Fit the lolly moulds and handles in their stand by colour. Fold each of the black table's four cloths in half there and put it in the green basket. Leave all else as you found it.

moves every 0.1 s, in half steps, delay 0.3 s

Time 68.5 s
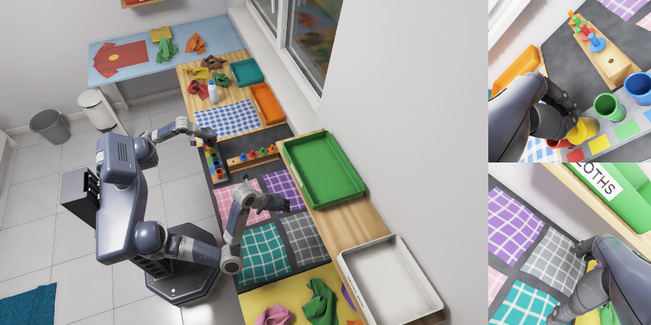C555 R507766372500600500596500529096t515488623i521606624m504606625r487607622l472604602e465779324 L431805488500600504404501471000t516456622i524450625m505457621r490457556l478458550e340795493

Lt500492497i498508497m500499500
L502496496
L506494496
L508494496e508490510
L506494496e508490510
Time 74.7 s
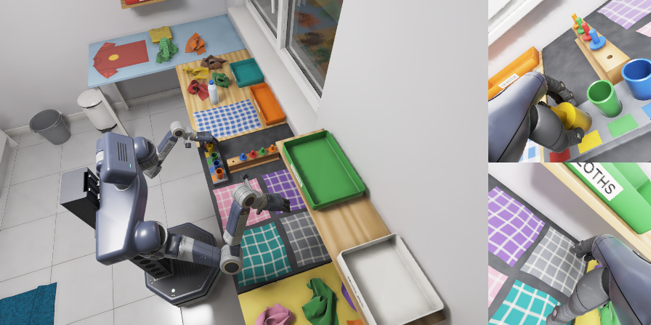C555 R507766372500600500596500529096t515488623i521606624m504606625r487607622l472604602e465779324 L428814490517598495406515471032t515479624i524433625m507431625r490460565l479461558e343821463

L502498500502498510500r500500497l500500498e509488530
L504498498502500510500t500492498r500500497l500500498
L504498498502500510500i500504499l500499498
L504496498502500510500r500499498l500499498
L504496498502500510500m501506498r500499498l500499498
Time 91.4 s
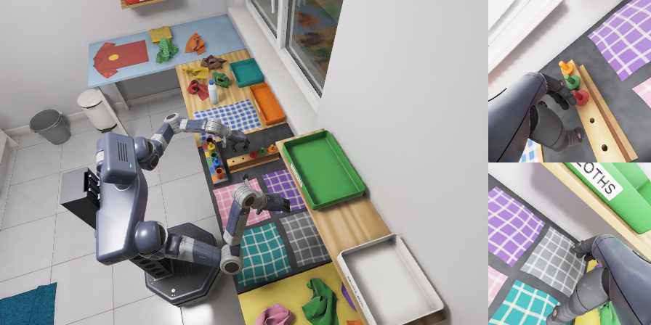C555 R507766372500600500596500529096t515488623i521606624m504606625r487607622l472604602e465779324 L474796474500600499404499471036t515479624i524428626m506428626r490460566l479461560e383774504

L522548507
L506552502
L500548500
L498542500502500500500
L498536500
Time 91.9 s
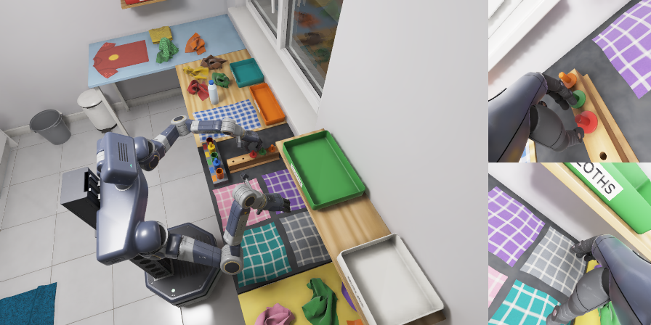C555 R507766372500600500596500529096t515488623i521606624m504606625r487607622l472604602e465779324 L488806479500600500404500471036t515479624i524428626m506428626r490460566l479461560e392776499

L498520500
hold
hold
Lt500496500i500505500m500505500
L498498498t500495500i500506500
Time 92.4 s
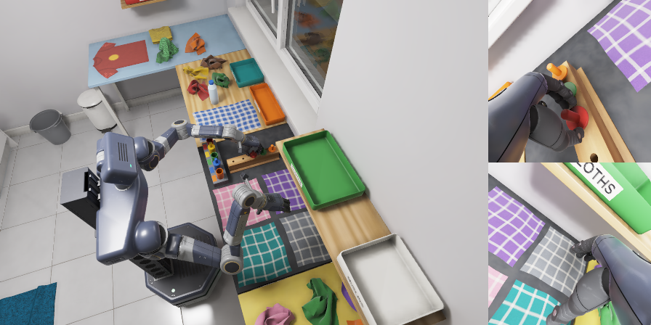C555 R507766372500600500596500529096t515488623i521606624m504606625r487607622l472604602e465779324 L488814479500600500404500471036t515479624i524428626m506428626r490460566l479461560e391781498

Li500506500m500506500
Lt500496500i500506500m500506500
Lt500496500i500506500m500506500
Lt499496500i500506500m500506500
Lt499496500i500507500m500506500
Lt500496500i500506500m500506500
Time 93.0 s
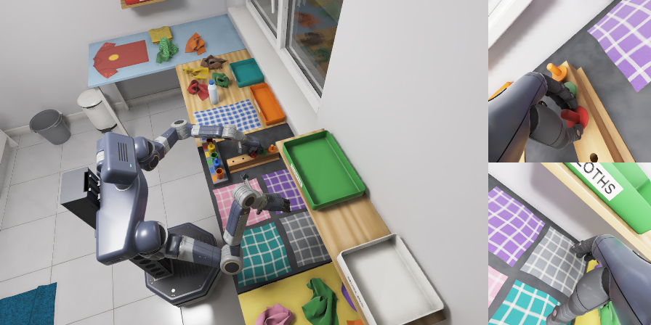C555 R507766372500600500596500529096t515488623i521606624m504606625r487607622l472604602e465779324 L488814479500600500404500471024t515474624i524435626m506435626r490460566l479461560e391781498

Lt500495500i500507500m500506500
Lt500498500i500507499m500504499
Lt500496498i499503498m500502498
Lt501491497i499503498m499503497r500500497l500500498
Lt501488496m499504497l501500497
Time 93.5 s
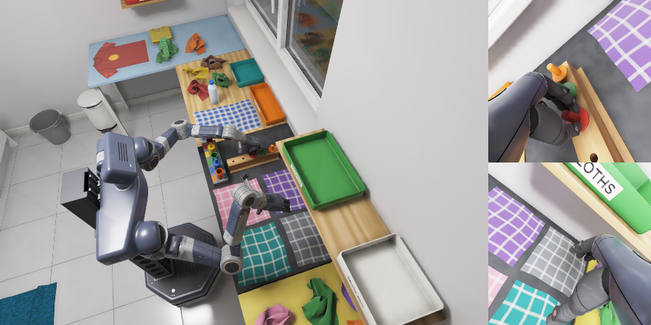C555 R507766372500600500596500529096t515488623i521606624m504606625r487607622l472604602e465779324 L488814479500600500404500471010t515469625i524444626m507443626r490460566l479461560e391781498

Lt501492498i499502499m500503499r500500497
Lt501494499r500500497l501499497
Li499503499r500500497
Ll500500498
L498496498r500500497l500500498
